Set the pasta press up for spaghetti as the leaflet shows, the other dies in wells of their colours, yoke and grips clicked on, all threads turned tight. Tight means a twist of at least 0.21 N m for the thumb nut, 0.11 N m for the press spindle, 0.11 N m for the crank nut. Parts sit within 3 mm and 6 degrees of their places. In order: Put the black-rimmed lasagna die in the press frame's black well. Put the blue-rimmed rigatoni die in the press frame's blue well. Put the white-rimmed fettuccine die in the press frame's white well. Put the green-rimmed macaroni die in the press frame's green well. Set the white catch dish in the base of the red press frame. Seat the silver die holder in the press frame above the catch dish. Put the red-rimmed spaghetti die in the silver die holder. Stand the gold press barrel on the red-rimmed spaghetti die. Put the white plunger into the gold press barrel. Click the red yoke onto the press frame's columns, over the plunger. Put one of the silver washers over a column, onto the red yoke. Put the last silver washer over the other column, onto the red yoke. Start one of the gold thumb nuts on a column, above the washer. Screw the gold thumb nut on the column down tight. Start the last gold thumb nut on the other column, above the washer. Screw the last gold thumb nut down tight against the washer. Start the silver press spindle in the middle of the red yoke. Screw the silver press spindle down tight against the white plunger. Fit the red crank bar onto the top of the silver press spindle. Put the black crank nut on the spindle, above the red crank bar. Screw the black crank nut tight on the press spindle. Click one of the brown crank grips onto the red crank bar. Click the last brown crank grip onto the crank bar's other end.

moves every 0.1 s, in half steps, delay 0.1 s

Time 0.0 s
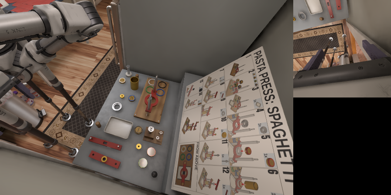C557 R409590295501600500472500404110e453559369

hold
R512510502
R530526508
R552546512
R570560517500500500460
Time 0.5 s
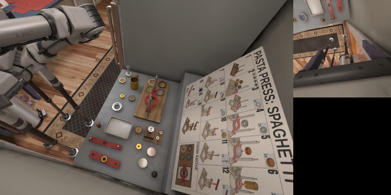C557 R414593296501600500472500404110e454562371

R580570519500500500460e499544560
R584572521500500500462e489532566
R584572521e481518564
R586574521e483520554
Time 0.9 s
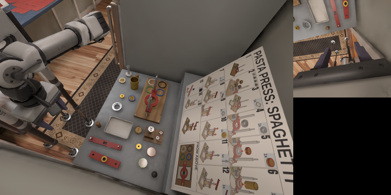C557 R431608300500600500472500404060e455572382

R586574521e492536544
R586574521
R586574521
R586574519
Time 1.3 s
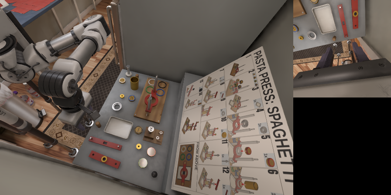C557 R450625304500600500472500404058e453580392

R586574519
R586574519
R586574519
R586574521
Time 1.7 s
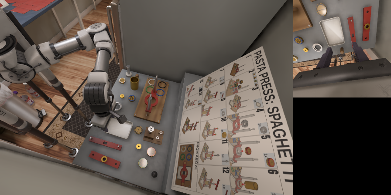C557 R469641308499600500472500404058e453591396

R586574521502502498500
R586574521
R584574519
R578574517
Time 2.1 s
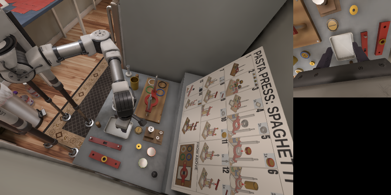C557 R487657312499600500471500404058e454599396

R562564513
R540552508
R522532502
R508512500
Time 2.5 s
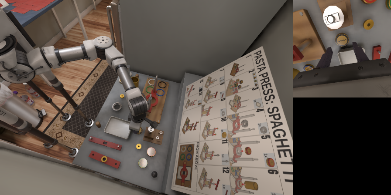C557 R499670315500600500471500404058e455606393

R502502500
hold
hold
R502514498
R502536494
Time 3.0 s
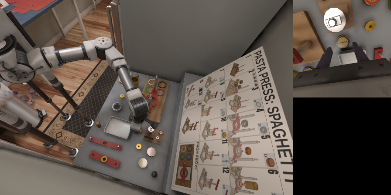C557 R499670315500600500471500404058e455607393

R500544494
R500538498
R500522500
R500508500
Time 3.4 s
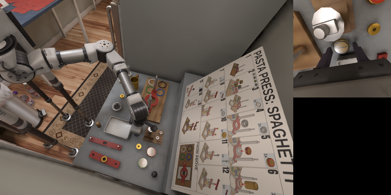C557 R500678314500600500471500404058e455610392

R500502500
R500500500500500500472
hold
hold
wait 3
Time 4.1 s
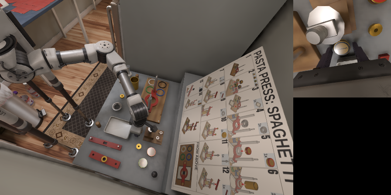C557 R500679314500600500471500404058e455611392

hold
hold
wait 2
R500476502500498500500
R498448508500494500500
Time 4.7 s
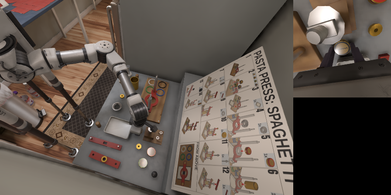C557 R500679314500600500471500404045e455611392

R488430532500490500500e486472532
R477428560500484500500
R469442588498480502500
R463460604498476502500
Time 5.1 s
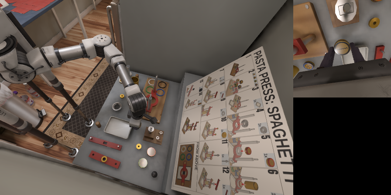C557 R497667321501600500479500402045e452605399

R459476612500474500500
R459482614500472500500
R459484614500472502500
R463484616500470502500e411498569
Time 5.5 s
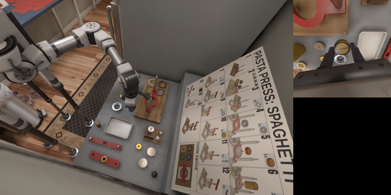C557 R489660345501600499498499400045e436602418

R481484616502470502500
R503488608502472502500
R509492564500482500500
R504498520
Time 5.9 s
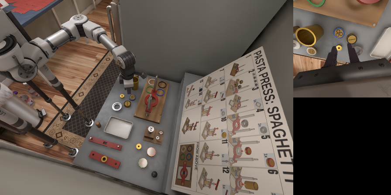C557 R485657369500600500519500402030e419600431

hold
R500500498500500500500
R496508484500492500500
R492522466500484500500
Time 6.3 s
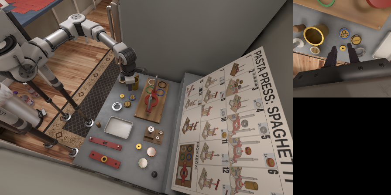C557 R485657372500600499522499403030e417600431

R489536446502472500500
R487546436502462500528
R489548444500464500500
R492542464500476500500
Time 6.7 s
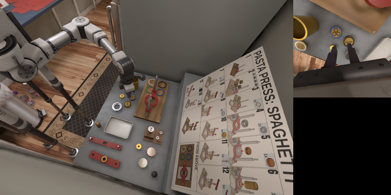C557 R483664361500600500541500409030e423603428

R494524482500488500500
R498508494
R500500498
hold
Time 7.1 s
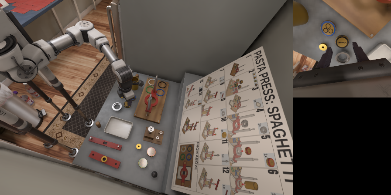C557 R482670356500600500552500415058e426606426

hold
hold
R500518502
R500536502
R500538500
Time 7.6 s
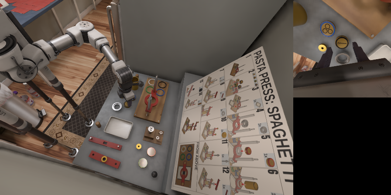C557 R482672356500600500552500414058e426607426

R500532498
R498528500
R500522500
R500512500
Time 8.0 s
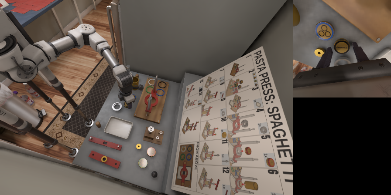C557 R482679356500600500552500414058e426610426

hold
hold
R500500500500498500472
hold
hold
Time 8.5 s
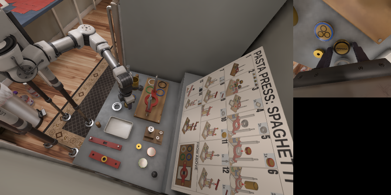C557 R482680356500600500552500415058e426611426

hold
hold
hold
hold
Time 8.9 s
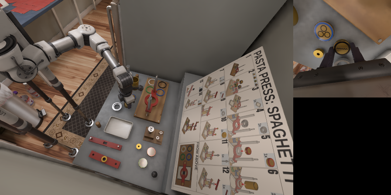C557 R482680356500600500552500415045e426611426

hold
R500476502
R502450502e498478504
R504422506e498468504
R510406514
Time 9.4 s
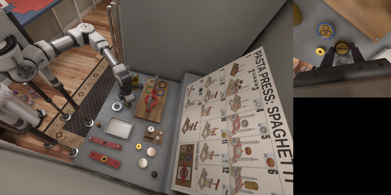C557 R482675356500600500553500415045e425609426

R524410534
R535426554
R549458574
R561486589
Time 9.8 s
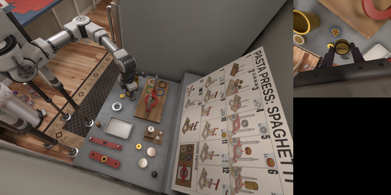C557 R486656363500600500552500415045e424600428

R571504591
R579512585
R589516571
R597518557
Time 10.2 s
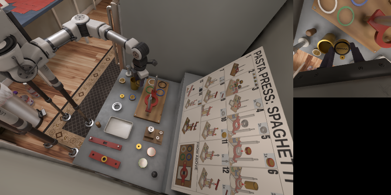C557 R502655382500600499552500415045e424599428

R606518541
R610518531
R608524523504500500500
R598534517
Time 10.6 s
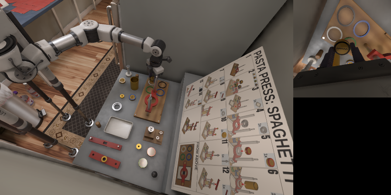C557 R524659392499600499552499415045e438601417

R568542511
R536542506
R514524502
R504508498502502498500
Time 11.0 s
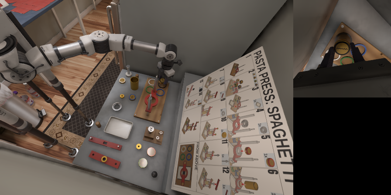C557 R539667395499600499553500415045e450605402

hold
hold
R500510498
R500522494
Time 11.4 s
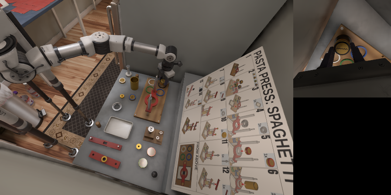C557 R540668394500600500552500414045e450606402

R500522494
R500514498
R500510500
R500510500
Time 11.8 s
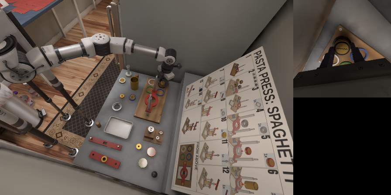C557 R540672394500600500552500415045e450608401

R500510500
R500508500
R500504500
hold
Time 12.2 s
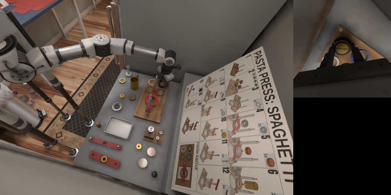C557 R540674394500600500552500415045e450609401

hold
R500502500500500500510
hold
hold
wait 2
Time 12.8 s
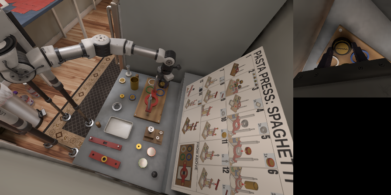C557 R540675394500600500552500415055e450609401

hold
R498488500
R496466500
R476448500498498502500
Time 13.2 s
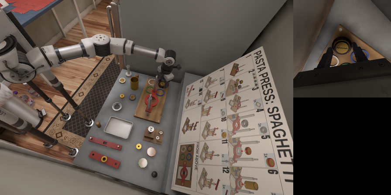C557 R540673394500600500552500414055e450608401

R446444499496494506500
R418450499494492506500
R398462497494492508500e427490579
R390470487492490510503e425498571
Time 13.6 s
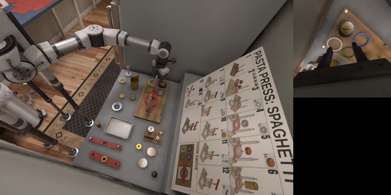C557 R526662394497600498555500417055e442603412

R392472471492490510500e433498557
R400472451492490510500
R411472433492488510500
R423482421492490510500
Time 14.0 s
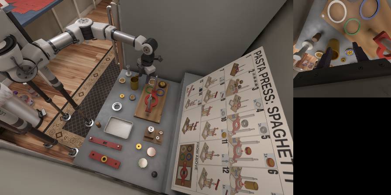C557 R504656386491599493561499421058e427602425

R435498417492490510500
R449524428492492510500
R463554446494494508500
R476568466494494506500
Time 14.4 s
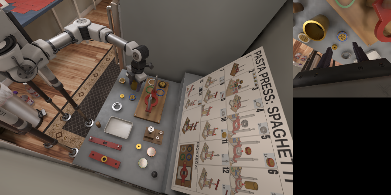C557 R491658371486598487567500425058e424604428

R488562482496496504500
R494540492498498502500
R498518498
hold
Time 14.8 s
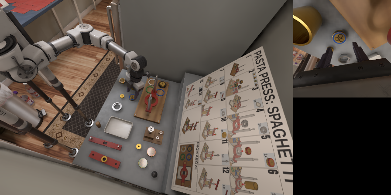C557 R488669367484598485569500427058e424610427

hold
hold
R502516506
R502532510
R502536510
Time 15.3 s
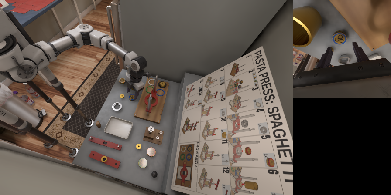C557 R489671368484598485568500427058e424611427

R502532508
R500526504
R500520500
R500512500
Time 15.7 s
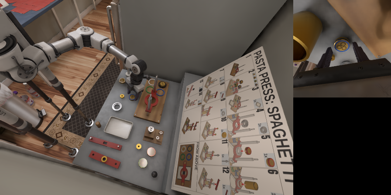C557 R489678369484597485569500427058e423615427

hold
hold
R500500500500500500472
hold
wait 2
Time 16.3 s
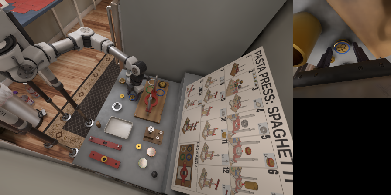C557 R489679369484597485569500427058e423615427

hold
hold
hold
hold
R500474500
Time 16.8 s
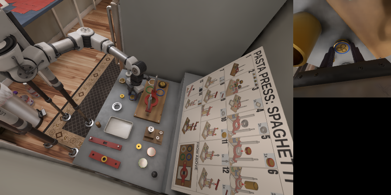C557 R489679369484597485569500427045e423615427

R502444502
R508414506500504500500
R516400512500508502500
R532410528500508502500
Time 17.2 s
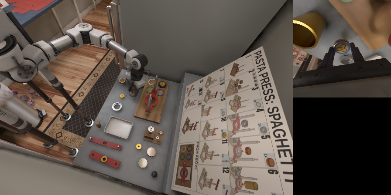C557 R490665370484598485567500426045e423610428

R548436544500508500500
R569476557500510500500
R587508559500512500500
R604526541500512500500
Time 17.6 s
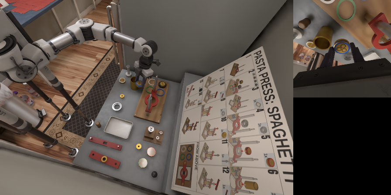C557 R502655380482597486561500421045e429602424

R612532515502512498500
R612534487504512498500
R604534469502510498500
R578536471502506498500
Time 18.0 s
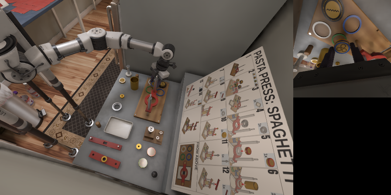C557 R526661381480597487554500416045e446604407

R548536480502504498500
R524522490
hold
hold
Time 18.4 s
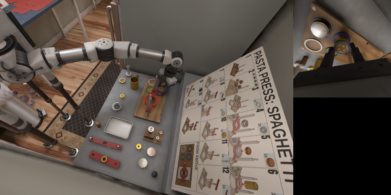C557 R535667377480597488552500415045e456606390

hold
R498514500
R498526500
R498524500
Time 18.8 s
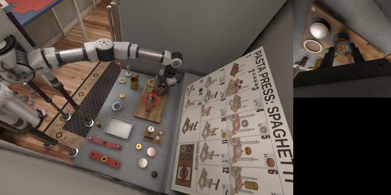C557 R535669377481597488552500415045e456607390

R500516500
R500512500
R500512500
R500510500
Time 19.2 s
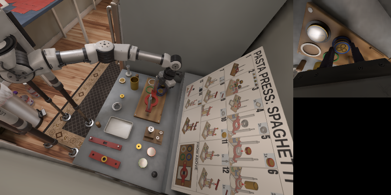C557 R535673377481597488552500415045e456609390

R500508500
hold
hold
R500500500
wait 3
R500500500500500500510
